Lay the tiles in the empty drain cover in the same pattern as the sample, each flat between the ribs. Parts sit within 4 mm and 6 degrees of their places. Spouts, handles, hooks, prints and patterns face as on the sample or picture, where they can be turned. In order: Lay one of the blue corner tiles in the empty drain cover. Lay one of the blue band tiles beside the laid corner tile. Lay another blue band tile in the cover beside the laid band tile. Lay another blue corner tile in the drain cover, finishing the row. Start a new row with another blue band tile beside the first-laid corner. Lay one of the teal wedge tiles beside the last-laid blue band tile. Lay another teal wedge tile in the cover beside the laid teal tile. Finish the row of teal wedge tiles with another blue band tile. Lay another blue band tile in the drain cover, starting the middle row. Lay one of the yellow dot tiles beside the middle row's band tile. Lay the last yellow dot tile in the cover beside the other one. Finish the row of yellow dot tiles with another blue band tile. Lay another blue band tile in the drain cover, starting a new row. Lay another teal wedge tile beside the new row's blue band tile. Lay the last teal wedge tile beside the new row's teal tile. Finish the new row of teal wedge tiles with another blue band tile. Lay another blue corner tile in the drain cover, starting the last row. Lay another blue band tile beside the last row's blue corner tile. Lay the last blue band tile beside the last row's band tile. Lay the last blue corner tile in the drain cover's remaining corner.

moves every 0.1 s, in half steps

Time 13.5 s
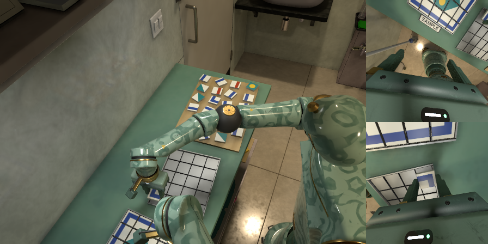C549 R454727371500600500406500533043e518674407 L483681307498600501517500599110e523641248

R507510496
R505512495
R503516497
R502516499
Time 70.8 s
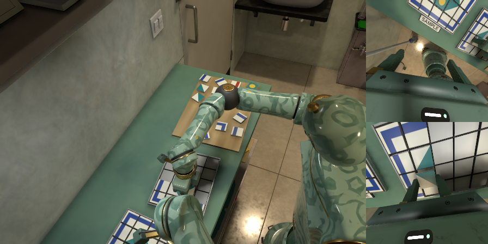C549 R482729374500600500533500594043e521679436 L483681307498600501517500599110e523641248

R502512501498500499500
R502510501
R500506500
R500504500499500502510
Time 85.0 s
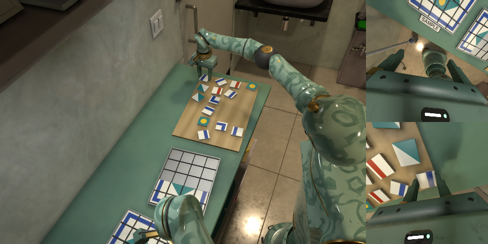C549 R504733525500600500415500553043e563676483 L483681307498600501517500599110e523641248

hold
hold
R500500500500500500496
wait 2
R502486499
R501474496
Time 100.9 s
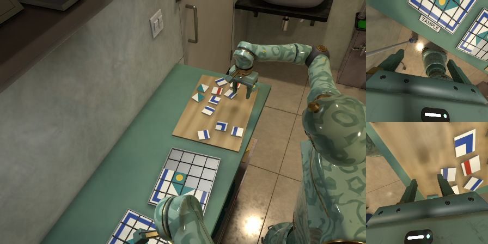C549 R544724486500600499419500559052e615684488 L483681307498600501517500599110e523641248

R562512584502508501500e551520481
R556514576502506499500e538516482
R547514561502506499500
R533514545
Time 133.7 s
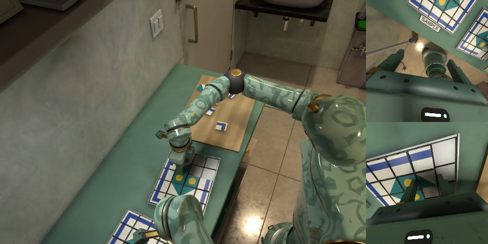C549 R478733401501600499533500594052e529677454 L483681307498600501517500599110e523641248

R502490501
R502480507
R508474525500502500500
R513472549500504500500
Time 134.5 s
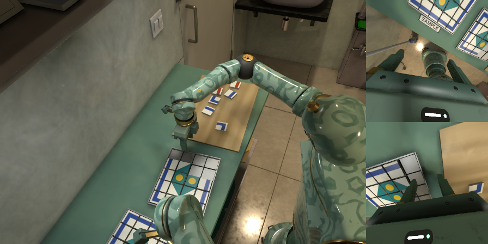C549 R483724425500600500539500592052e541672467 L483681307498600501517500599110e523641248

R525492603500508500500
R525496603500506500500
R523498602500508500500
R524498600502508499500
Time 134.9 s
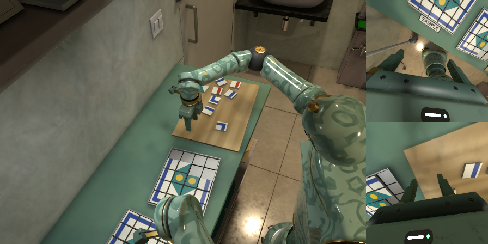C549 R488724448500600499544501590052e554672477 L483681307498600501517500599110e523641248

R526498601502508499500
R524498600500508500500
R523498602500506500500
R525498603502506501500
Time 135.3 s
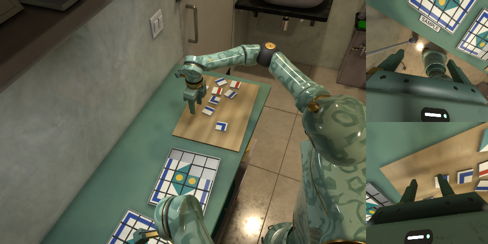C549 R493723470500600499549501587052e564673483 L483681307498600501517500599110e523641248

R525502603502508501500
R525504603502508501500
R524508600502508501500
R522510598502508501500
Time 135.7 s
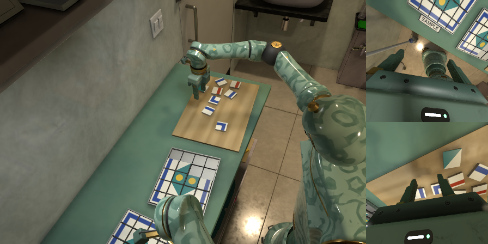C549 R498725492499600499554501584052e570674486 L483681307498600501517500599110e523641248

R521512589502506499500
R517514573502504499500
R513514551500504500500
R509510534
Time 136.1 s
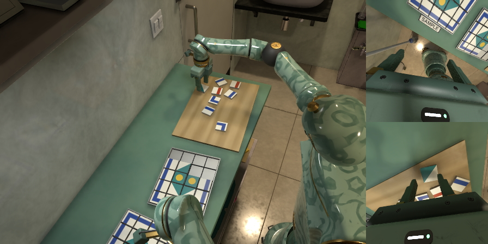C549 R501728506500600499557501582052e571675486 L483681307498600501517500599110e523641248

R505506518502502501500
R502502507
hold
hold
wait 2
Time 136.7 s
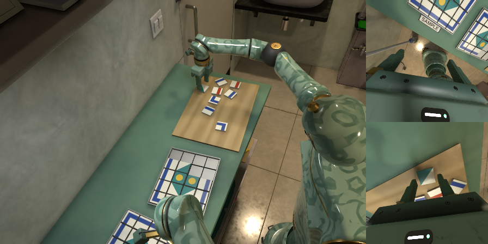C549 R501728508500600500557500582052e571675486 L483681307498600501517500599110e523641248

hold
R499508498
R499516498
R501516498
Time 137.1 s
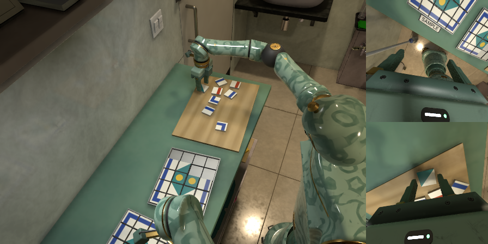C549 R501731508500600500557500582052e571676486 L483681307498600501517500599110e523641248

R501514498
R500510500
R500504500
R500500500
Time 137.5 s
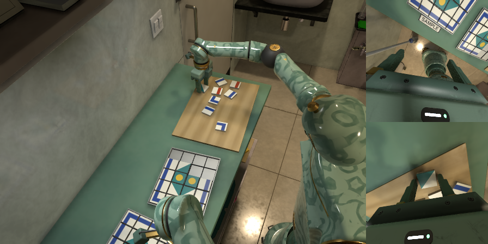C549 R501733508500600500557500582052e570677486 L483681307498600501517500599110e523641248

R502500501500500500487
hold
hold
hold
R501498498500500500496
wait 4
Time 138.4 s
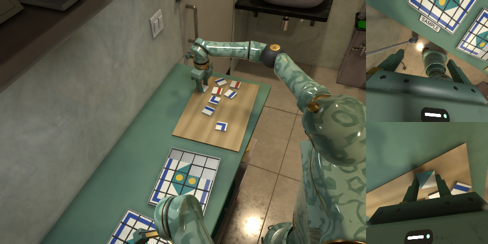C549 R501733508500600500557500582043e570677486 L483681307498600501517500599110e523641248

R502486501
R501474496
R498468477500498500500
R495470453500496500500
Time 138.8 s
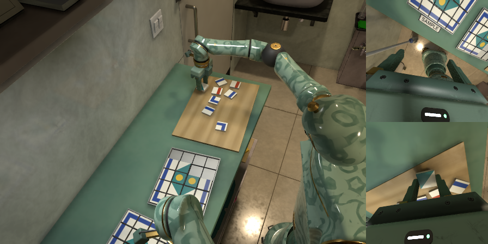C549 R500728506500600500557500582043e571675486 L483681307498600501517500599110e523641248

R491474427498494499500
R490480408498492499500
R489486397498492499500
R488492393498494499500
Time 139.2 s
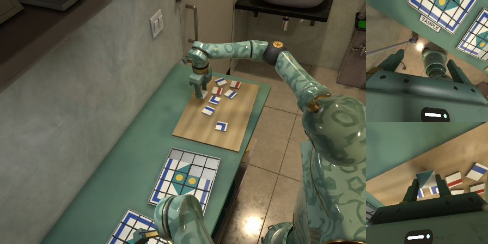C549 R499724490500600500553500585043e572674486 L483681307498600501517500599110e523641248

R489496391498494499500
R488498389499492502500e477494492
R488498389499492502500e468490487
R489498391498492499500
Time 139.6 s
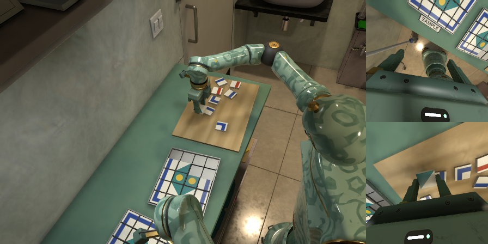C549 R497724467499600500549500587043e567673484 L483681307498600501517500599110e523641248

R489500391498492499500
R487500390498492499500
R487498390498492499500
R489498391498492499500
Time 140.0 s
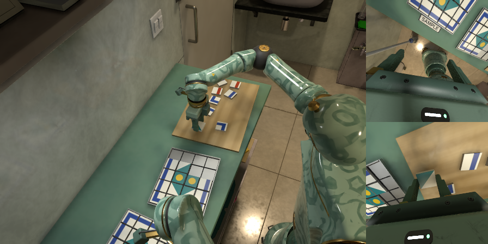C549 R494724443500600500544500590043e556673479 L483681307499600500517500599110e523641248

R488500393500492500500
R488504393500492500500
R488508393498492501500
R488510395498494501500
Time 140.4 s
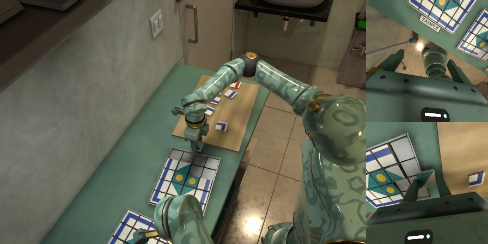C549 R492725417500600500537500593043e543673469 L483681307498600501517500599110e523641248

R490512408500494500500
R492512425500494500500
R495512445
R498512464499498502500
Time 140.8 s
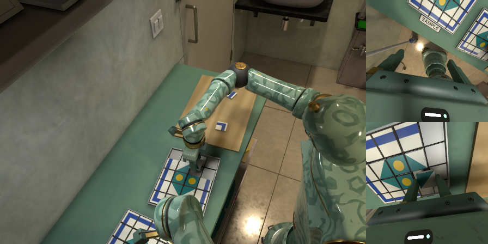C549 R490728400501600500534500594043e533675459 L483681307498600501517500599110e523641248

R499506481
R500502494
R501500498
hold
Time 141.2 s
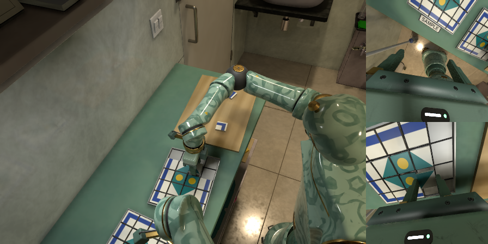C549 R490729397500600500533500594043e532676457 L483681307498600501517500599110e523641248

hold
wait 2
R502504501
R502510501499498498500
R500514500
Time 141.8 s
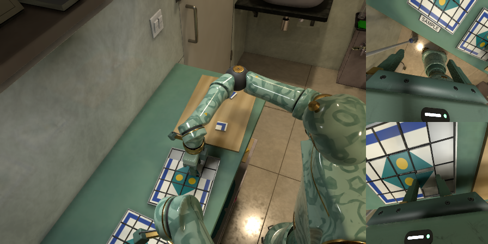C549 R490730397501600500533500594043e532676457 L483681307498600501517500599110e523641248

R500512500500500500500
R500506500
R502504501500500500510
R502502501500500500509
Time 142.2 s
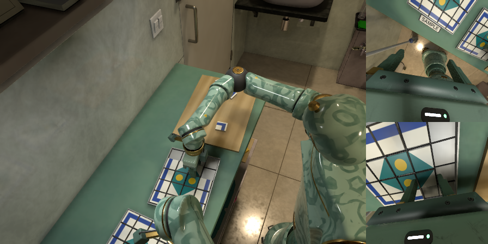C549 R490732397501600500533500594053e532678457 L483681307498600501517500599110e523641248

hold
hold
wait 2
R502490501
R503480505500498500500
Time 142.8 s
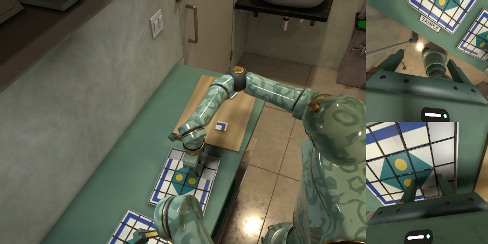C549 R490731397501600500533500595052e532677457 L483681307498600501517500599110e523641248

R512474524500492500500
R522474546500484500500
R532474569500476500500
R538476586500470500500
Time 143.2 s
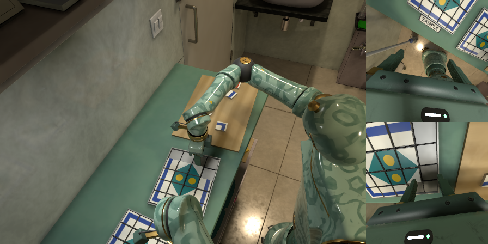C549 R495726409500600500519500598052e538673465 L483681307498600501517500599110e523641248

R543482591500468500500
R544490593500468500500
R542494593500468500500
R542498593501468498500
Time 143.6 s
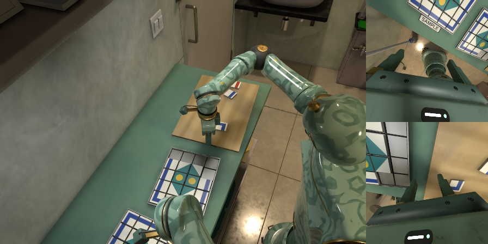C549 R503724427500600499498501600052e555671478 L483681307498600501517500599110e523641248

R542498593501468498500
R544498595500468500500
R542498593500468500500
R542500593502468501500
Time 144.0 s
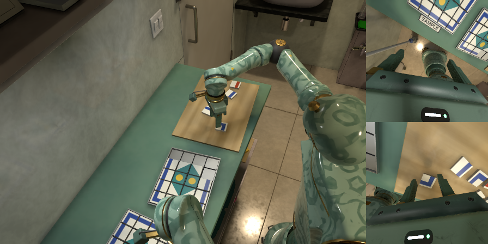C549 R512723450500600499471501596052e574672487 L483681307498600501517500599110e523641248

R542500593502470501500
R542500595502468501500
R542502593501468498500
R542504593501468498500
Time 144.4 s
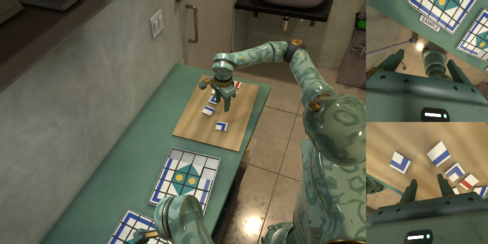C549 R521724471500600499449501586052e590675490 L483681307498600501517500599110e523641248

R542508593502468501500
R542512593502468501500
R537514581502472499500
R531514567502476499500
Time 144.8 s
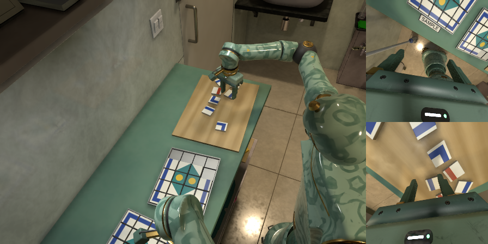C549 R529726488500600499433501574052e601679490 L483681307498600501517500599110e523641248

R521512550502482501500
R514510533500488500500
R508506517
R505504505
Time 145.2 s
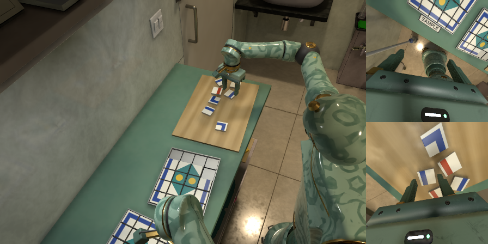C549 R532729496500600499426501567052e604680490 L483681307498600501517500599110e523641248

hold
hold
R500498500
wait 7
R501506498
R502514499502498501500
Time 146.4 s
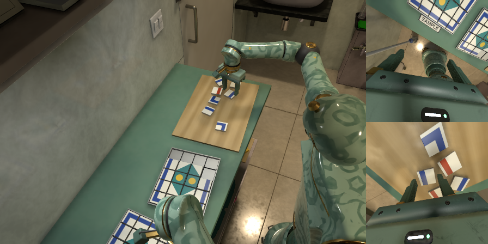C549 R532729496500600499426501568052e605680490 L483681307498600501517500599110e523641248

R502516501
R502512501
R500508500
R501506498
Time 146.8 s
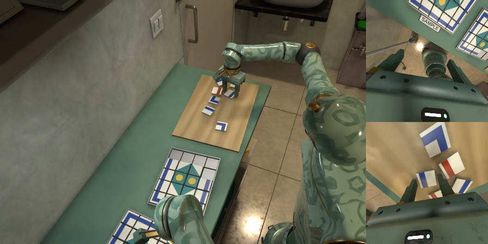C549 R532732496500600500426500567052e605681490 L483681307498600501517500599110e523641248

hold
hold
R500498500500500500487
hold
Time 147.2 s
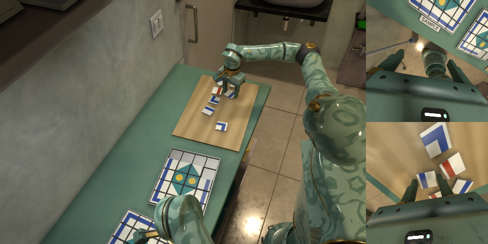C549 R532733496500600500426500567043e605681490 L483681307498600501517500599110e523641248

hold
R502498501
R502498501500500500496
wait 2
R500486500
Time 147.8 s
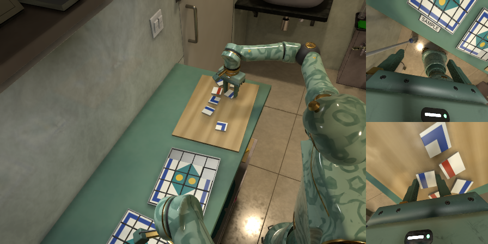C549 R532733496500600500426500567043e605681490 L483681307498600501517500599110e523641248

R499474496
R494470478500498500500
R487470457500496500500
R481474434500492500500
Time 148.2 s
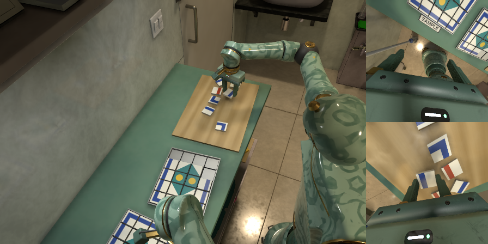C549 R530726489500600501424500565043e603680490 L483681307498600501517500599110e523641248

R474480416498490499500
R471488405498490499500
R470492400498490499500
R470494400498488501500
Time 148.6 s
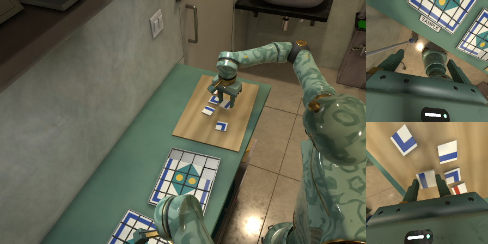C549 R524724469500600500419500559043e595677490 L483681307498600501517500599110e523641248

R470498400498488501500
R468500400500488500500e431480493
R468498400500490500500
R468496400498490501500
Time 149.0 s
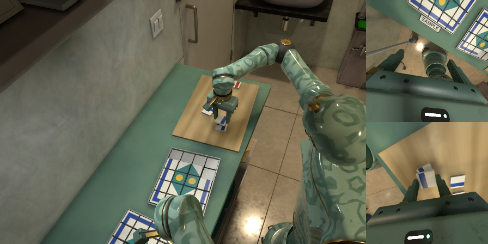C549 R518724450501600501415500553043e579674488 L483681307498600500517500599110e523641248

R470498400498488501500
R470500400498488499500
R467500402498490499500
R467502402498490501500
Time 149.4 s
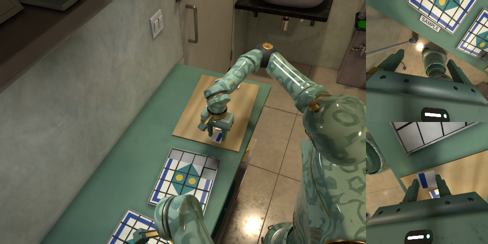C549 R512724428501600500411501545043e561672481 L483681307498600500517500599110e523641248

R467504402499488502500
R470508400499488502500
R469510402498490501500
R472512413498490501500
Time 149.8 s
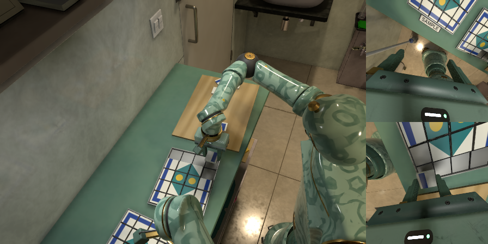C549 R505726404501600500407501537043e543672469 L483681307498600501517500599110e523641248

R476514429499492502500
R483514450500494500500
R489512466
R495506482
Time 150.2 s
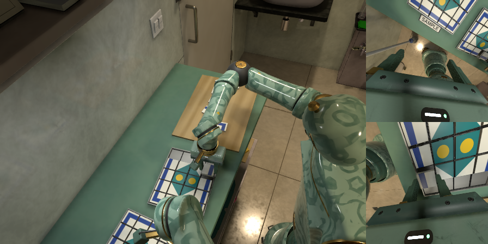C549 R501729394501600500406501533043e534673459 L483681307498600501517500599110e523641248

R498502493499498502500
hold
hold
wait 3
R502504501500502500500
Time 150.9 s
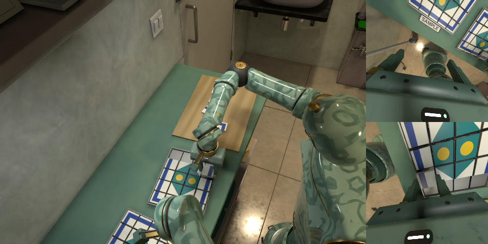C549 R501729393500600500405500533043e533674459 L483681307498600501517500599110e523641248

R502512501
R502514501
R500510500
R500506500
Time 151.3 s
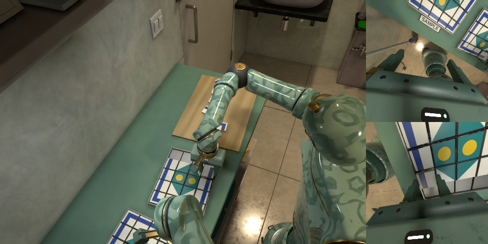C549 R501732393500600500406500533043e533675459 L483681307498600501517500599110e523641248

R502504499500500500510
R502502499500500500509
hold
R500500500
